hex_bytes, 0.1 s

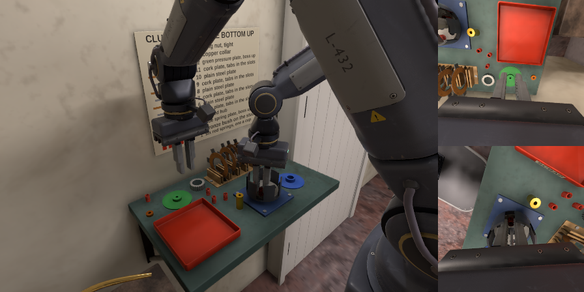R 93 355 498, 0 100 0, -93 0 37, 11. L -88 274 473, 0 100 0, -79 0 -62, 15. Base. Camera 408, -2 43 90, 100 4 0

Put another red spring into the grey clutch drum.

800800800800800800FFF800800800800800800DC0800800800
